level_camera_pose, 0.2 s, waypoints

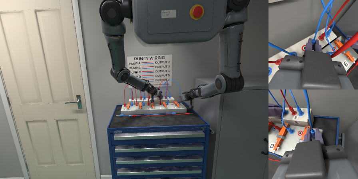R 383 390 1132, -28 53 80, 95 1 33, 18. L 228 367 1203, 57 56 60, 73 0 -68, 12. Base. Camera 463, -1 23 97, 100 5 0
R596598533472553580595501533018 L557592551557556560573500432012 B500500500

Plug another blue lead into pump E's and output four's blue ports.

R596596533473557578595500533000 L557593550556557560573500432000
